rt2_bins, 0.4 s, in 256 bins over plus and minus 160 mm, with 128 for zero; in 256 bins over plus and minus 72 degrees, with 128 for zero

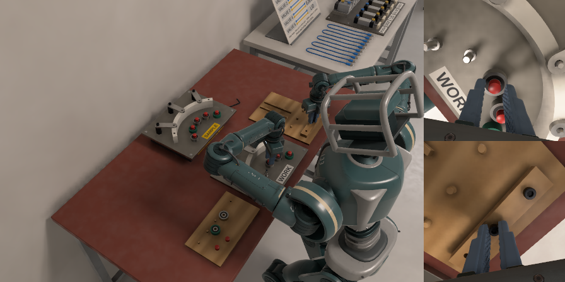R 388 -324 33, 0 0 -100, -41 -91 0, 12. L 368 -11 50, 0 1 -100, 88 -48 0, 24. Base. Camera -215 813 1239, 51 -45 -74, -69 -72 -3

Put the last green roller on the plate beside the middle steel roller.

0 141 162 162 128 128 143 255 120 178 147 128 128 135 183 128 128 128
